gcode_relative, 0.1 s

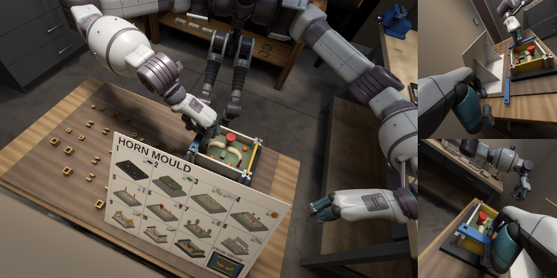R 722 -58 910, 1 10 -100, 26 96 10, 8, tips 25 37 133, 27 76 136, 9 56 79. L 930 301 956, 3 -13 -99, -26 96 -13, 8, tips 24 -38 133, 26 -79 135, 9 -54 93. Base. Camera 1135 -41 1494, -57 1 -82, -16 98 13

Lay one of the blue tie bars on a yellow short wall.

T1 G91 G1 X0.1 Y0.1 Z-1.7 A0.0 B0.0 C0.0 S0.0
